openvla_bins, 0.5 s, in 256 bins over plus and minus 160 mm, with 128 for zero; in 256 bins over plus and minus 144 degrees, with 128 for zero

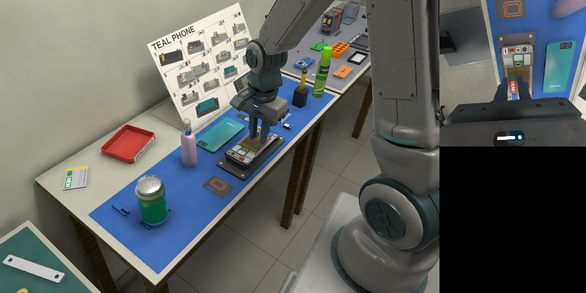R 97 -26 860, 0 74 67, -78 -42 46, 20. Base. Camera 1359, 0 -75 -67

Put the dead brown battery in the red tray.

127 132 129 128 128 128 47 128 128 128
